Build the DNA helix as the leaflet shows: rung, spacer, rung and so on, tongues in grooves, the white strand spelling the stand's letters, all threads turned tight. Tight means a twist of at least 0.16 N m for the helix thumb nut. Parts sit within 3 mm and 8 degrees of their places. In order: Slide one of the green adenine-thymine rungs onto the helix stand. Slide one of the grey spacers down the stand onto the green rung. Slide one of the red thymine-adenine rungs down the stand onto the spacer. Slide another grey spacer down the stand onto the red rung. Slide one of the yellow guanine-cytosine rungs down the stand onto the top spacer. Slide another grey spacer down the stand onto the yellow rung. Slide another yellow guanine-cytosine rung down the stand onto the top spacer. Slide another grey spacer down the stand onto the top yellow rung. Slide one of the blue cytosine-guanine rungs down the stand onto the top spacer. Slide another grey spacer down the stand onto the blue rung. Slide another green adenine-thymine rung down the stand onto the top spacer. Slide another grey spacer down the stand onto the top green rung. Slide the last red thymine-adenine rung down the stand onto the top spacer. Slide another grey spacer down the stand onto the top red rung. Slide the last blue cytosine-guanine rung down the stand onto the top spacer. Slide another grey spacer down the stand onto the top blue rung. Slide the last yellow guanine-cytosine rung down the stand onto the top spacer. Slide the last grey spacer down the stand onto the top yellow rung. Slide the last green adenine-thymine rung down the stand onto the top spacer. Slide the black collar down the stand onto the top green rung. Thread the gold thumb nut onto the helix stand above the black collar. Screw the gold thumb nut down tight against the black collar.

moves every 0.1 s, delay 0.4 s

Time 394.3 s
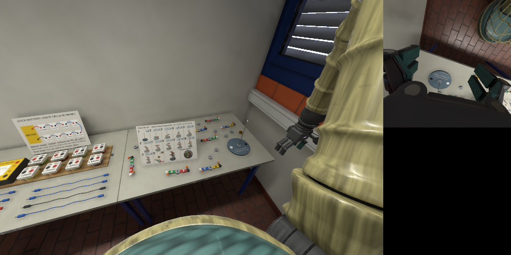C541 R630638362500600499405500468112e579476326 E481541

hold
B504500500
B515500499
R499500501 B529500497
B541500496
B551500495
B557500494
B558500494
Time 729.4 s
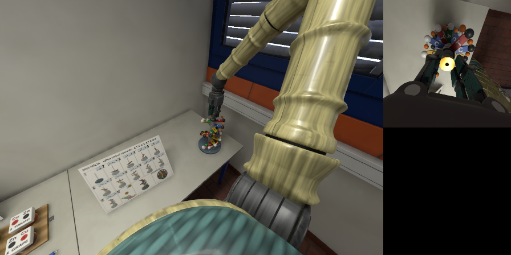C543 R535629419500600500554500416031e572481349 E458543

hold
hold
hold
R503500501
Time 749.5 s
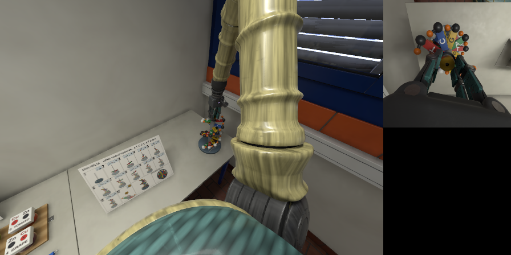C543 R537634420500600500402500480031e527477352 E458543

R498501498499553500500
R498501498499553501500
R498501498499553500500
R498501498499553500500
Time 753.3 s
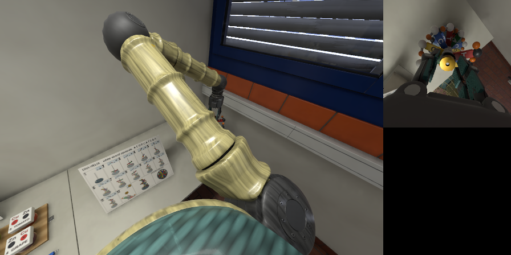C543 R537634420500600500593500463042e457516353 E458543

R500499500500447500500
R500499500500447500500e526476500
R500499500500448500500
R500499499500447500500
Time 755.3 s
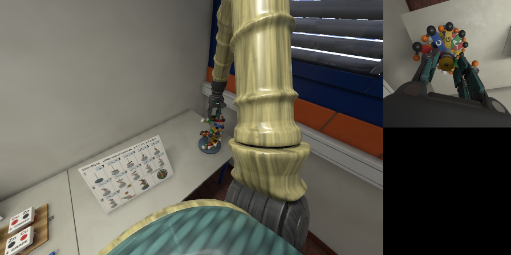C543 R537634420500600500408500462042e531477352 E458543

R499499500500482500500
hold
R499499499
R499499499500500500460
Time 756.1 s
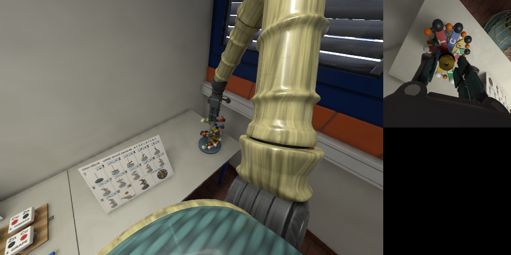C543 R537634420500600500454500411042e548477352 E458543

R499500499500507500500
R499500498500514500500
R499500498499529500500
R499500498499544500500
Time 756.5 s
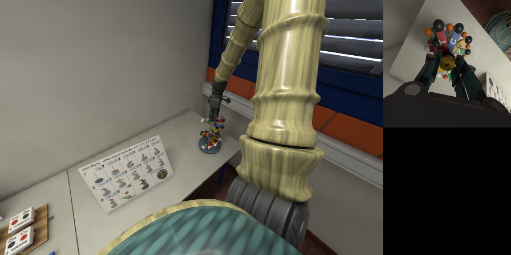C543 R537634421500600500454500411031e548477352 E458543

R499500498499551500500
R499500498499553500500
R499501498499553500500
R499501498499553500500
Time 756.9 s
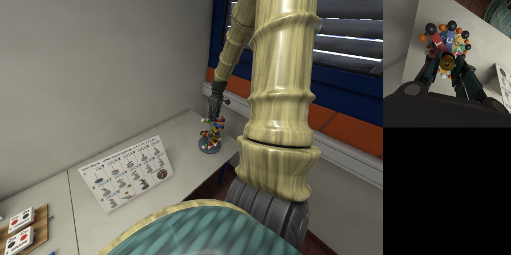C543 R537634420500600500429500430031e542477352 E458543

R498501498499553500500
R498501498499554500500e452511501
R498501498499553500500
R498501498499553500500
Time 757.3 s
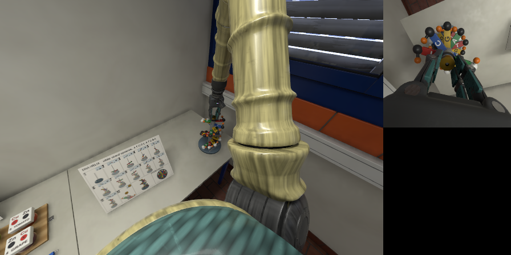C543 R537634421500600501401500511031e521478352 E458543

R498501498499553500500
R498501498499553500500
R498502498499554500500e453524501
R498502498499554500500
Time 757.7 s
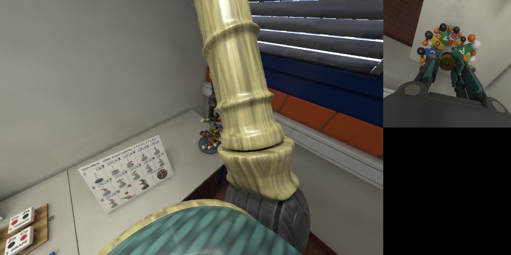C543 R538634421500600500438500579031e502483352 E458543

R498502498499553500500
R498502498499553500500
R498502498499553500500e462530501
R498502498499553500500
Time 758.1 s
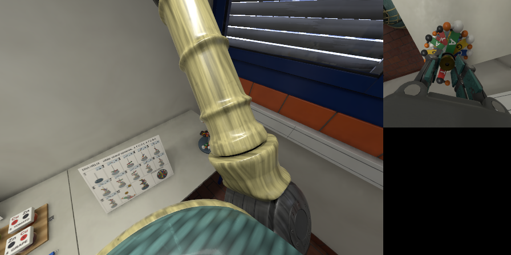C543 R538634421500600500514500599031e484492353 E458543

R497502498499553500500
R498502498499554500500e472529501
R498503498499553500500
R498503498499552501500e479527502
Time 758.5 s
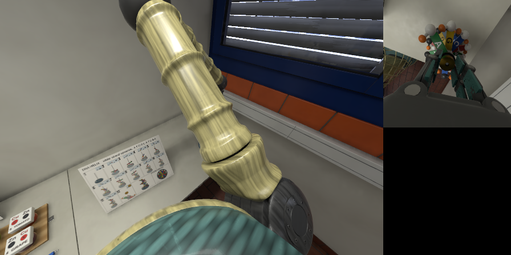C543 R538634421500600500580500560031e469503352 E458543

R498503498499545501500
R498503498499534501500
R498503498499519500500
R498503498499507500500
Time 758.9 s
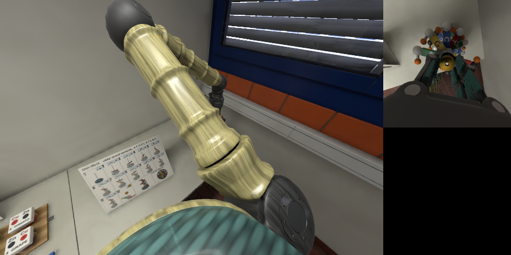C543 R538634421500600501599500485031e459514353 E458543

hold
hold
R500500500500500500500
hold
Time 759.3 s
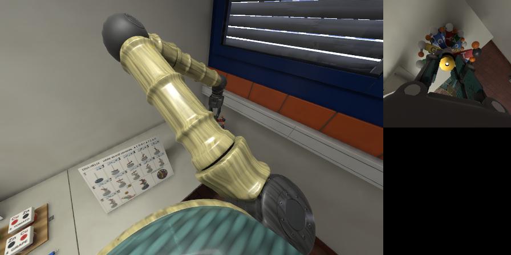C543 R538634421500600501589500455031e456518353 E458543

hold
hold
R499500500500500500511
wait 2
R500499499
R500499499500498500500
R499501499500492500500
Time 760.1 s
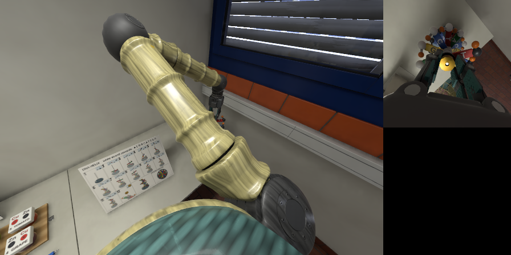C543 R538634421500600500589500455041e456518353 E458543

R498502498500483501500
R499501498500467500500e512487501
R500500499500454500500
R500500499500448500500e520478500
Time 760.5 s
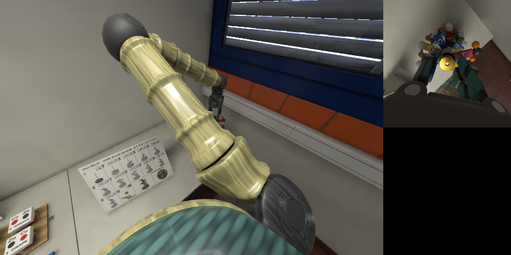C543 R538634421500600500590500457042e456517353 E458543

R500499500500447500500
R500499500500448500500
R500499500500448500500e527475500
R500499500501448500500
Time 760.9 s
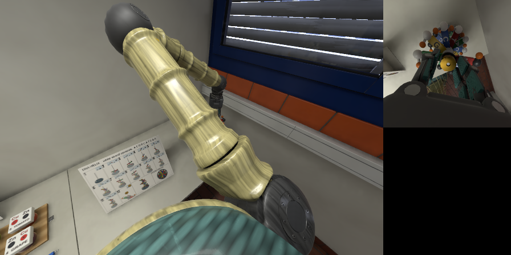C543 R537635420500600500599500510042e463509353 E458543

R500499500501448500500
R500498499500448500500e533476499
R500498499500447500500
R499499500500447500500
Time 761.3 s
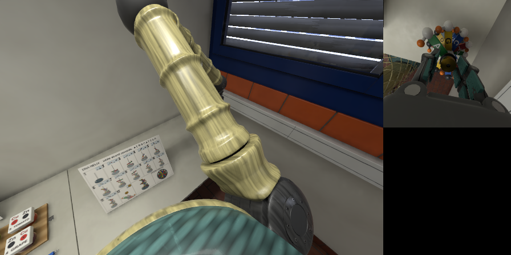C543 R537635420500600500562500578042e475498353 E458543

R500499500500447500500
R500499500501448500500
R500499500501448500500e539485499
R500499499500448500500
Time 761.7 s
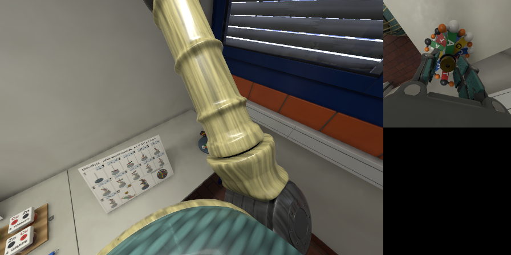C543 R537634420500600500487500599042e492487353 E458543

R499499499500448499500
R500499500501448500500
R501499500500448500500
R500500499500448500500
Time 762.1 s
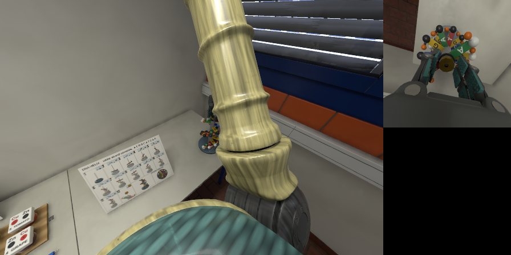C543 R537634420500600500420500560042e509480352 E458543

R499500500500448500500
R500499500500448500500
R500499499501451500500
R500499499501460500500
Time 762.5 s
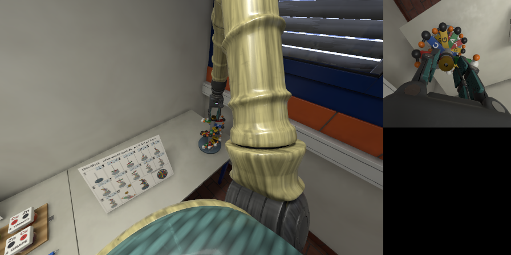C543 R537634420500600500401500485042e528477352 E458543

R499499499500472500500
R499499500500486499500
hold
R499499499500500500500
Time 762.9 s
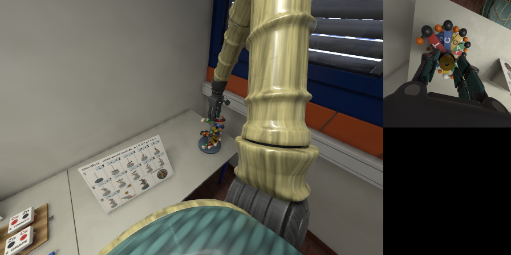C543 R537634420500600500439500421042e545477352 E458543

R500500499500500500460
R500500499500500500460
R500500500500501500463
hold
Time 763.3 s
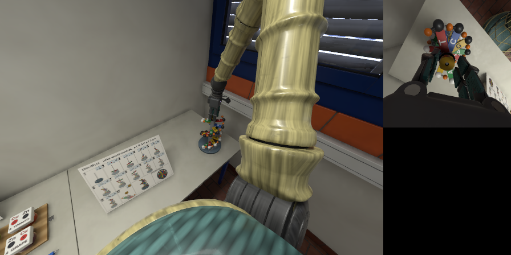C543 R537634420500600500455500411042e547477352 E458543

R499499499500502500500
R499499499500508500500
R499500499500517500500
R499500499500532500500
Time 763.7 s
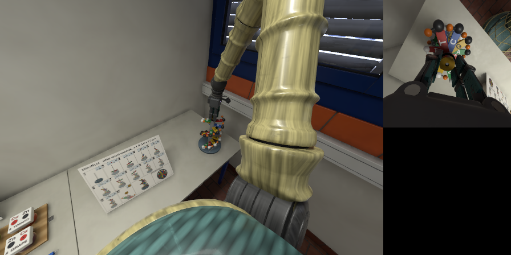C543 R537634420500600500454500411031e547477352 E458543

R499500498500545500500
R498500498500550500500
R498500498499551500500e457502501
R498500498499551501500
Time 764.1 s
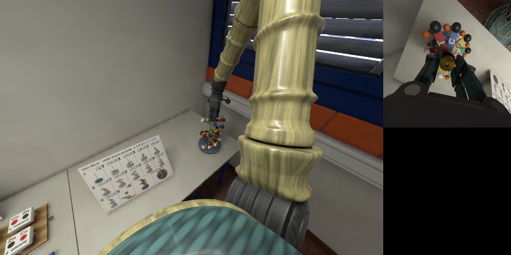C543 R537634420500600500443500418031e544477352 E458543

R498500498500551500500
R499500498499551500500
R498501498499551501500
R498501498499551500500e454513501
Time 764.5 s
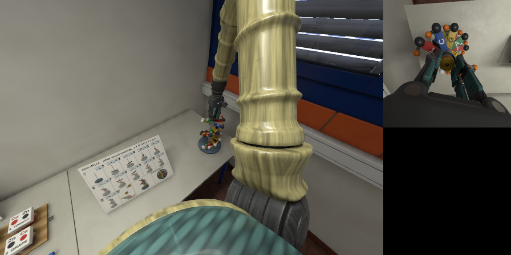C543 R537634420500600500401500484031e524477352 E458543

R498501498499551500500
R498501498500552500500
R498501498499551500500
R498501498499550500500e456523501
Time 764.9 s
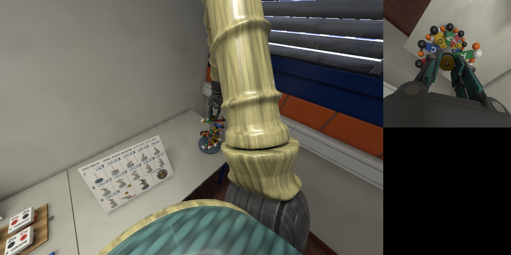C543 R538634420500600500413500550031e511480352 E458543

R498501498499551500500
R498502498499552500500
R498502498499551500500
R498502498499551500500e464528501
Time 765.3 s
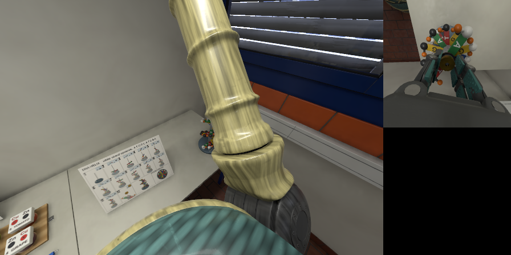C543 R538634421500600500482500598031e488489352 E458543

R498502498499551500500
R498502498499551500500
R498502498499550501500e474527501
R498502498499544501500
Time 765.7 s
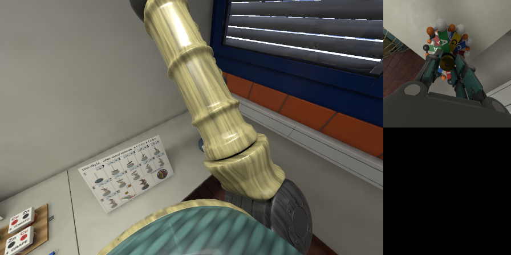C543 R538634421500600500547500588031e477497353 E458543

R498502498499537500500
R498502498499532500500
R498502498499527501500e489514501
R498502498499522501500
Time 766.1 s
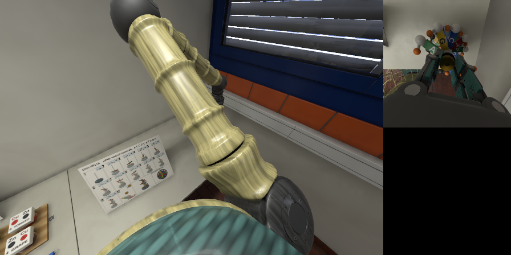C543 R538634421500600501597500523031e462510353 E458543

R498502498499519501500
R498502498499515501500
R498502498499511500500
R498502498499506500500
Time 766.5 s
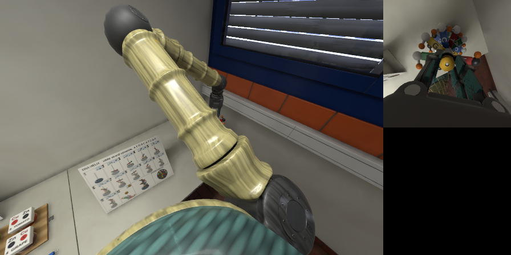C543 R538634421500600501598500482031e458515353 E458543

hold
hold
R500500499500500500500
hold
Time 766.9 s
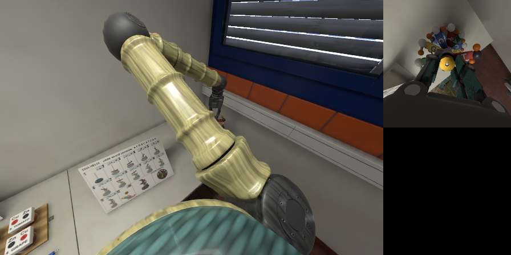C543 R538634421500600500592500460031e456517353 E458543

hold
hold
R499500500500500500524
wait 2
R500499499
R500498499
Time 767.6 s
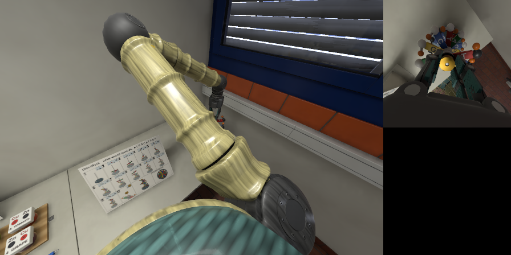C543 R538634421500600500592500460032e456517353 E458543

R499493499
R498487498500501501500
R497477498
R495469499500500500500e495489486
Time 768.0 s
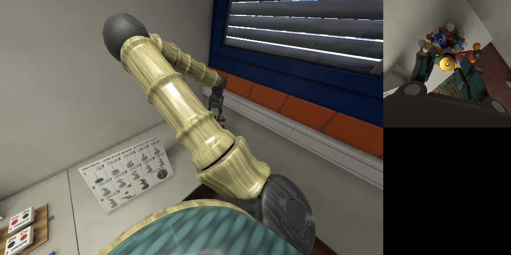C543 R538634421500600500592500460055e456517353 E458543

R486464499e488490479
R476463500
R470464500
R469467499
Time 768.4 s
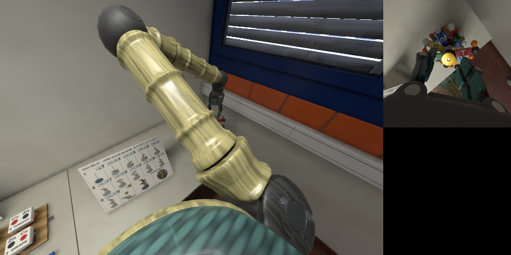C543 R537627420499600500591501459055e456514350 E458543

R473472499
R478479499e489498483
R485486500
R491491501
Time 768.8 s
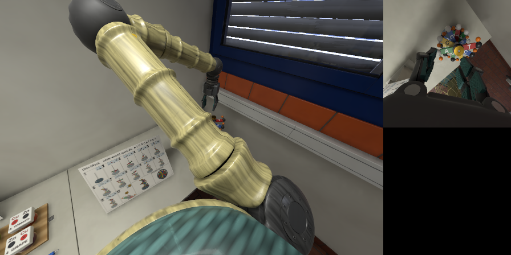C543 R525609420500600501591500459055e449508337 E458543

R496496500
hold
hold
hold
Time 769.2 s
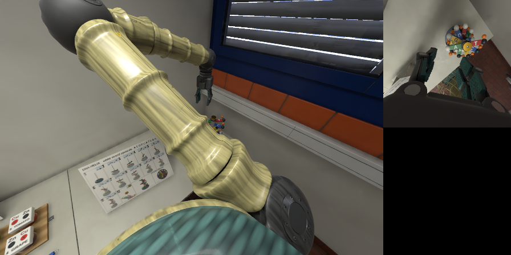C543 R518603420500600500591500459055e445507331 E458543

hold
hold
hold
hold
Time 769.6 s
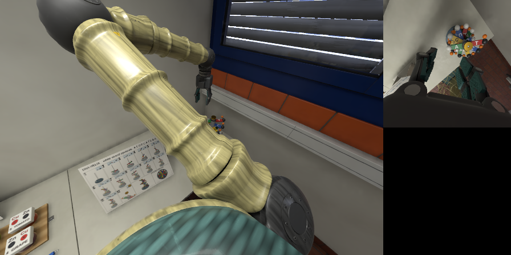C543 R517602420500600500591500459055e445507331 E458543

hold
hold
hold
hold
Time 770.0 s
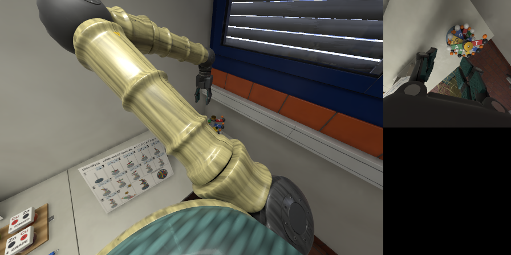C543 R517602420500600500591500459055e445507331 E458543

hold
hold
hold
hold
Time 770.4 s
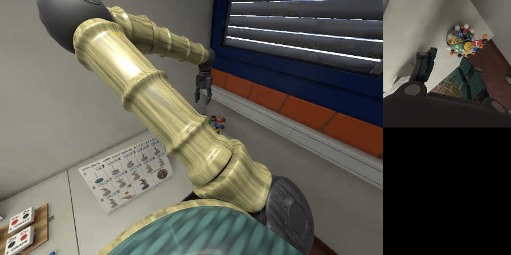C543 R517602420500600500591500459055e445507331 E458543

done
